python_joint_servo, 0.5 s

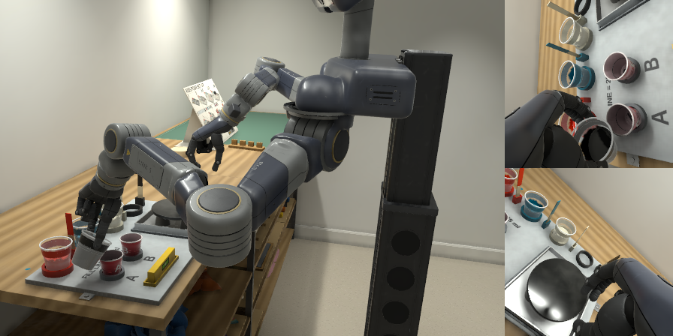R joints 38 102 -84 127 66 -85 86, 395 -78 172, 0 0 -100, 99 11 0, 33, tips 15 23 125, 24 71 126, 7 70 125, -10 40 66, -21 39 59. L joints 66 77 -81 102 71 -71 -27, 507 287 107, 16 37 -91, -60 77 21, 51, tips 15 -13 124, 24 -79 125, 6 -79 125, -10 -42 56, -22 -42 51. Torso joints 576. Base. Camera 6 1075 538, 21 -93 -29, -97 -23 4
right.servo_j([0.660, 1.772, -1.457, 2.225, 1.147, -1.476, 1.504])
right.gripper.move(0.033)
right.move_thumb(0.015, 0.023, 0.125)
right.move_index(0.024, 0.071, 0.126)
right.move_middle(0.007, 0.070, 0.125)
right.move_ring(-0.010, 0.040, 0.066)
right.move_little(-0.021, 0.039, 0.059)
left.servo_j([1.148, 1.345, -1.421, 1.773, 1.232, -1.233, -0.463])
left.gripper.move(0.051)
left.move_thumb(0.015, -0.013, 0.124)
left.move_index(0.024, -0.079, 0.125)
left.move_middle(0.006, -0.079, 0.125)
left.move_ring(-0.010, -0.042, 0.056)
left.move_little(-0.022, -0.042, 0.051)
torso.move(0.576)
base.move(0.000, 0.000, 0.000)

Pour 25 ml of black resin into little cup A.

right.servo_j([0.660, 1.771, -1.458, 2.224, 1.147, -1.475, 1.504])
right.move_middle(0.006, 0.070, 0.125)
left.servo_j([1.094, 1.355, -1.613, 2.036, 0.661, -1.284, -0.164])
left.gripper.move(0.036)
left.move_thumb(0.015, -0.025, 0.123)
left.move_index(0.023, -0.074, 0.125)
left.move_middle(0.007, -0.073, 0.124)
left.move_ring(-0.010, -0.043, 0.056)
left.move_little(-0.021, -0.041, 0.052)
